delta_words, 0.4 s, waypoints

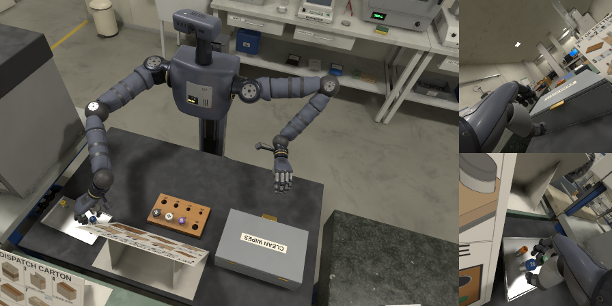R -501 1150 566, 0 100 0, -87 0 -49, 35, tips 15 22 124, 24 72 125, 6 72 125, -10 40 66, -22 40 59. L 266 1047 673, -4 70 -72, 4 72 69, 50, tips 15 -15 124, 21 -79 126, 4 -79 125, -12 -80 122, -27 -82 110. Base. Camera 2005, 5 77 63, 100 -6 0

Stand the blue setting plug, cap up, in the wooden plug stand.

R down 7 tipaway 0 close 1t500500500i500501500m500500500r500500499l500500500 L tipaway 0 close 1t500499500i500500500m500500500r500500500l500500500 B500500501
